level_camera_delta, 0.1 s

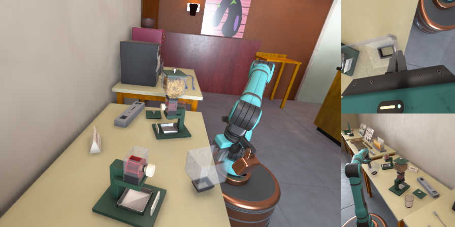R 241 448 593, -9 97 24, 92 -1 39, 3. Camera 600, 4 42 91, 100 -9 0

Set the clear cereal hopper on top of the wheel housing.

R482454496499492500498
